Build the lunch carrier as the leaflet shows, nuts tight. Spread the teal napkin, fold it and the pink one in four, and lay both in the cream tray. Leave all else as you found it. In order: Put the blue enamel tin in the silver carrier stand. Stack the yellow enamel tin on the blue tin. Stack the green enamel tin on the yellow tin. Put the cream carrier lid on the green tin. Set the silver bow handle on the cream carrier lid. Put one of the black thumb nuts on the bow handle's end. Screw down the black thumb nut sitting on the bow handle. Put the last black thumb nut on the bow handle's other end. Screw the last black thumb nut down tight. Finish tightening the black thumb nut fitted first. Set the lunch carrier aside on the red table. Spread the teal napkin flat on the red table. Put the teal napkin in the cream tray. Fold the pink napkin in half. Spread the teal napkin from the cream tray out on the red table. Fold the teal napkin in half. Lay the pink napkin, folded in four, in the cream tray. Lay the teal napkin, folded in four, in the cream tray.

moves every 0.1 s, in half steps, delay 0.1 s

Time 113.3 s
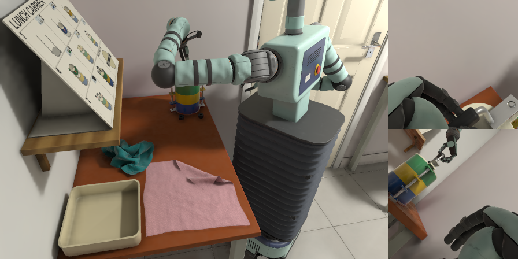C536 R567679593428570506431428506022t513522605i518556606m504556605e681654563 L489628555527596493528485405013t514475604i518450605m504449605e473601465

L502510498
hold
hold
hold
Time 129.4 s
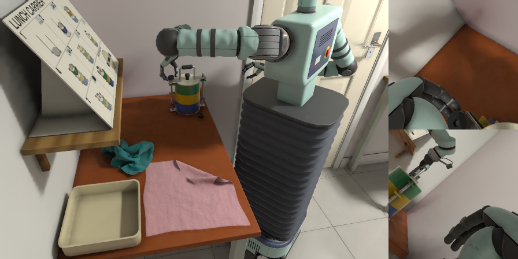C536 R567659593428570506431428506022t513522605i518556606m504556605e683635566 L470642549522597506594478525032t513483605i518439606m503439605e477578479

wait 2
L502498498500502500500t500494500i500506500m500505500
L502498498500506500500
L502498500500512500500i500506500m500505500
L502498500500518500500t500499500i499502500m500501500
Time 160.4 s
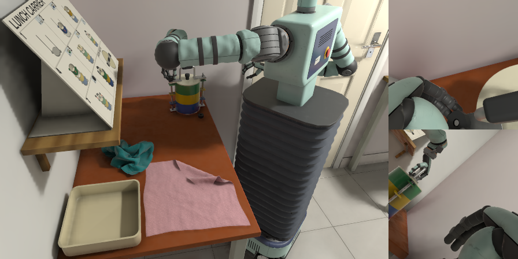C536 R567659593428570506431428506022t513522605i518556606m504556605e683636567 L471643549516597484569478431021t514477604i518444606m503443605e477583466

L504498498500580500500
L504498498500578500500
L503496496500576500500
L501496496500562498500t498485496
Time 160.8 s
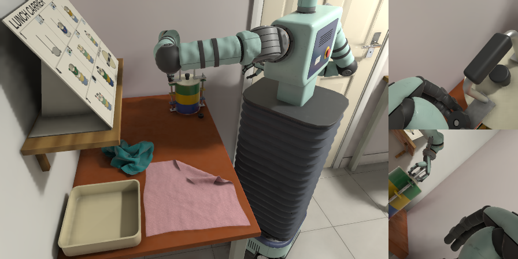C536 R567659593428570506431428506022t513522605i518556606m504556605e683636567 L471643549505597478525478406021t514477604i518444606m503444605e478586463

L502496498500544498500
L502496498500524500500
hold
hold
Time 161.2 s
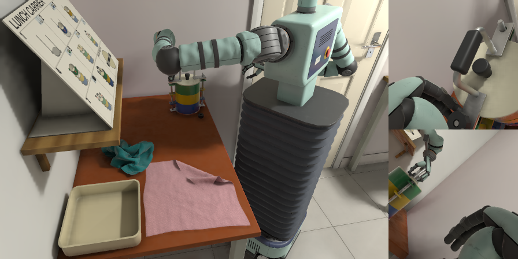C536 R567659593428570506431428506022t513522605i518556606m504556605e683636567 L471643549498598478491478403021t513478604i518444606m503444605e478587464

L500496498500496500500t499488497i499509498m501505499
L500496498500492500500t500496499i500503499m500502499
L499496496498484500500t500501500i500499500m500499500
L500498498498474500500t500501500i500499500m500499500
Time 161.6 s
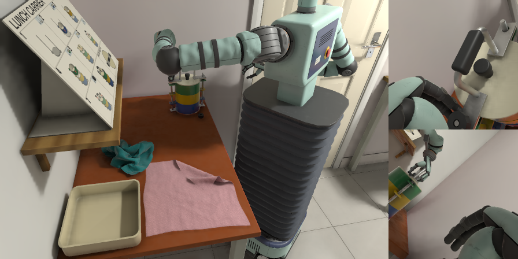C536 R567659593428570506431428506022t513522605i518556606m504556605e683636567 L471643549499598478495478403023t513478604i518443606m503443606e478587464

L500498498500456500500t500502500i500499500m500499500
L498498498500438500500t500502500i500498500m500498500
L498496498500424500500t500504500i500496500m500496500
L500496498500414500500
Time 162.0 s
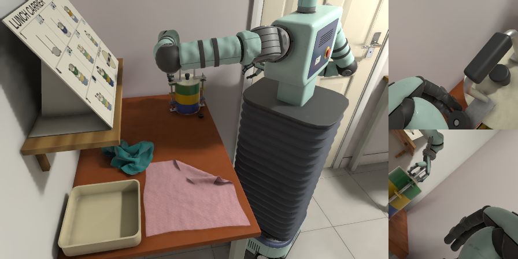C536 R567660593428570506431428506022t513522605i518556606m504556605e682636567 L471643549507597478531477408027t513480604i519441606m503440606e477585463

L500496498500410500500t500502500i500497500m500498500
L500496498500410500500i499499500
L500496498500412500500i499500499m500501499
L500496498500410500500
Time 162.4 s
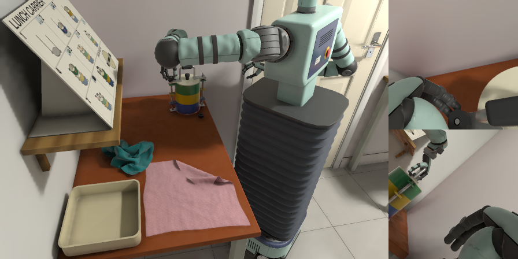C536 R567660593428570506431428506022t513522605i518556606m504556605e682636567 L471643549519597488582477447033t513483604i518438606m503438606e477582467

L500496498500410500500
L502498498500414502500
L502498498500430502500
L502496498500450500500i500501500
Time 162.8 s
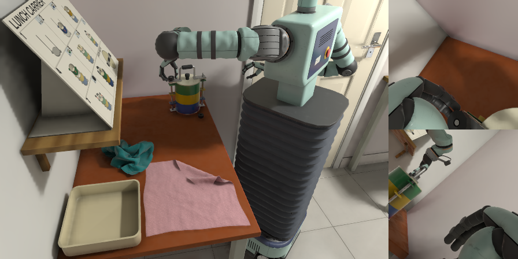C536 R567660593428570506431428506022t513522605i518556606m504556605e683636567 L470643549522597502597478508032t513483604i518438605m503439605e476579476

L502496498500472500500
L502496498
hold
hold
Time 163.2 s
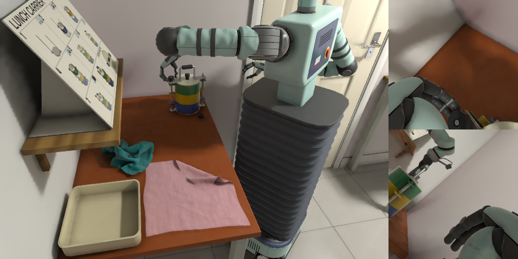C536 R567659593428570506431428506022t513522605i518556606m504556605e683636567 L470643549522597506594478525031t513483604i517439605m503439605e477577480

L502498500500504500500t500497500i500502500m500502500
L502498500500506500500t500495500i500504500m500504500
L502496500500512500500
L502496500502518500500t500495500i500499500m500504500
